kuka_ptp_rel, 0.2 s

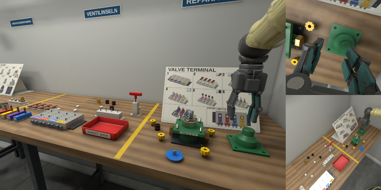R joints 139 18 18 72 -26 -73 1, 885 -296 122, -1 1 -100, 18 -98 -1, 52. Torso joints 417. Base. Camera 313 -227 321, 84 48 -26, 50 -87 -1

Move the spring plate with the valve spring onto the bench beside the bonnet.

PTP_REL {A1 2.01, A2 -1.74, A3 1.58, A4 2.40, A5 0.68, A6 -0.12, A7 3.09}
